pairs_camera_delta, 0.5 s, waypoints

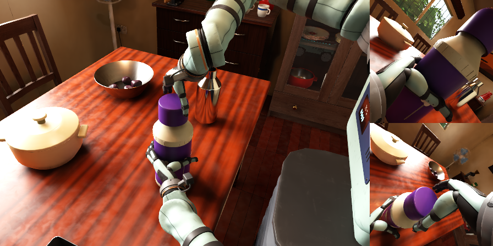R -23 -54 679, -4 78 62, -45 -57 68, 81, tips 13 -14 101, 18 93 102, 3 94 103. L -29 76 775, 42 -58 70, 91 29 -30, 81, tips 13 28 92, 18 -105 93, 3 -106 94. Base. Camera 674, 4 -78 -63

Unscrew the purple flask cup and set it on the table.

R: position x=+0 y=+7 z=+6 thumb thumb_x=+0 thumb_y=+0 thumb_z=-1 index index_x=+0 index_y=-1 index_z=+0 middle middle_x=+0 middle_y=+0 middle_z=+0 | L: position x=+0 y=+0 z=+0 thumb thumb_x=+0 thumb_y=-6 thumb_z=+5 index index_x=+0 index_y=-1 index_z=+0 middle middle_x=+0 middle_y=+4 middle_z=+3 | base forward=+0 left=+0 turn_left=+0.0
